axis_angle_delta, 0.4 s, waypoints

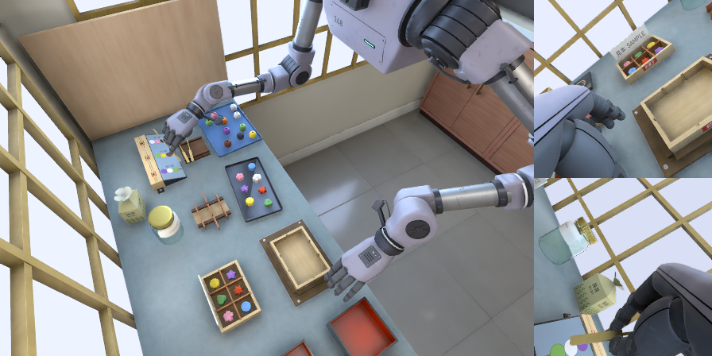R 580 -221 899, 65 1 -76, 60 60 53, 0, tips 14 36 124, 21 54 126, 5 45 63, -12 42 56, -28 40 51. L 307 399 907, 0 0 -100, -100 0 0, 96, tips 15 12 123, 26 -105 124, 5 -106 125, -16 -106 122, -40 -102 103. Base. Camera 598 536 1654, -26 -53 -81, -88 47 -2

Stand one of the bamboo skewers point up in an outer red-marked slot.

right position: 4.7 1.4 0.5; rotation: -0.60 -0.53 0.60 27.9; thumb: 0.4 1.2 -0.4; index: -0.1 -1.2 -0.4; middle: 0.0 0.0 0.0; ring: 0.0 0.0 0.0; little: 0.0 0.0 0.0
left position: 0.0 0.0 0.0
